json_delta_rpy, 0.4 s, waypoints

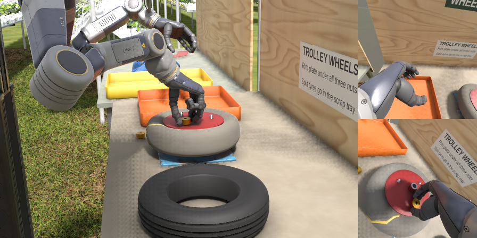R 417 -116 110, -1 1 -100, 89 45 0, 27, tips 14 27 125, 24 67 126, 6 71 126, -10 40 66, -21 39 59. L 463 294 240, 23 -64 -73, -96 -27 -6, 63, tips 15 -8 124, 21 -86 125, 4 -86 125, -12 -87 122, -28 -89 109. Base. Camera 285 -1258 457, 10 95 -29, 99 -11 -3

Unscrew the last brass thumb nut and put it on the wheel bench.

{"right": {"position": {"x": -1.1, "y": 0.0, "z": -0.2}, "rotation": {"roll": -0.5, "pitch": -0.1, "yaw": -14.5}, "grip": 0.06, "thumb": {"thumb_x": 3.1, "thumb_y": 23.9, "thumb_z": -8.1}, "index": {"index_x": -1.7, "index_y": -12.6, "index_z": -3.9}, "middle": {"middle_x": -0.1, "middle_y": -13.5, "middle_z": -4.3}, "ring": {"ring_x": 0.0, "ring_y": 0.0, "ring_z": -3.0}, "little": {"little_x": 1.0, "little_y": 0.0, "little_z": -3.0}}, "left": {"position": {"x": -0.6, "y": 1.0, "z": -0.2}, "thumb": {"thumb_x": 0.3, "thumb_y": 0.1, "thumb_z": -0.1}, "index": {"index_x": 0.0, "index_y": 0.1, "index_z": -0.1}, "middle": {"middle_x": 0.0, "middle_y": 0.2, "middle_z": 0.0}, "little": {"little_x": 0.0, "little_y": 0.0, "little_z": 0.1}}, "base": {"forward": -0.2, "left": 0.0, "turn_left": 0.0}}
